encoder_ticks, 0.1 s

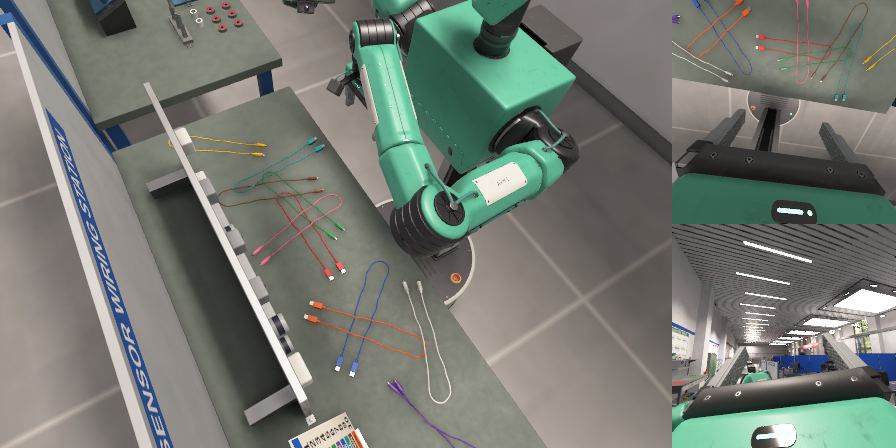R joints -19 116 38 135 101 44 13, 420 -145 776, 25 78 58, 91 -40 13, 110. L joints 108 10 -75 116 -66 98 -70, 344 -50 493, 0 0 -100, 0 -100 0, 110. Torso joints 715. Base. Camera 754 497 1216, -26 -40 -88, -87 49 3
1837,3372,2477,3588,3197,2549,2193,110,3278,2165,1194,3366,1299,3160,1248,110,715,0,0,2048

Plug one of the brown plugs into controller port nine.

1899,3333,2393,3587,3261,2464,2159,110,3279,2165,1195,3366,1299,3161,1249,110,715,0,0,2048
